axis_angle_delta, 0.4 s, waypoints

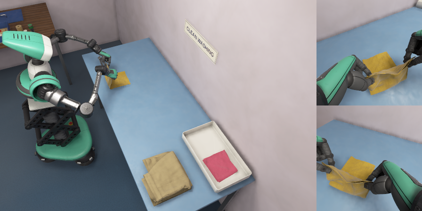R 539 -64 932, -10 41 -90, 99 -7 -14, 0, tips 15 40 125, 16 54 126, 6 45 63, -10 43 56, -22 42 51. L 547 70 932, -15 -40 -91, -99 6 14, 0, tips 15 -39 124, 17 -52 125, 6 -45 63, -10 -43 56, -22 -42 51. Base. Camera 256 -1520 2320, 28 57 -77, 91 -42 2

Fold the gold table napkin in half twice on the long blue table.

right position: -3.1 0.0 0.0; rotation: -0.15 0.85 0.51 0.2; thumb: 0.5 3.7 -2.0; index: 0.8 -3.7 -2.1; middle: 0.0 0.0 0.0; ring: 0.0 0.0 0.0; little: 0.1 -0.1 0.0
left position: -3.1 0.1 0.0; rotation: 0.10 0.85 -0.52 0.2; thumb: 0.4 -3.4 -1.8; index: 0.7 3.2 -2.0; middle: 0.0 0.1 0.0; ring: 0.0 0.0 0.0; little: 0.0 0.0 0.0
base: 2.9 -0.1 0.0
